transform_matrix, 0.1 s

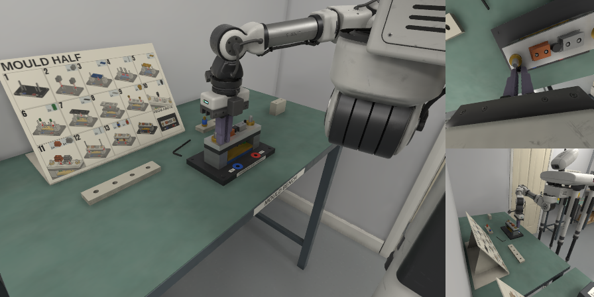R 548 -18 103, 1 1 -100, -7 -100 -1, 8. Base. Camera 138 403 418, 60 -62 -51, -70 -71 4
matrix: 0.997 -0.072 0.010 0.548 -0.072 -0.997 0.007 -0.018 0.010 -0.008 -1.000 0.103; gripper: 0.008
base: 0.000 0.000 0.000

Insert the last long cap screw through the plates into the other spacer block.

matrix: 0.943 -0.334 0.005 0.548 -0.334 -0.943 0.010 -0.016 0.002 -0.011 -1.000 0.101; gripper: 0.000
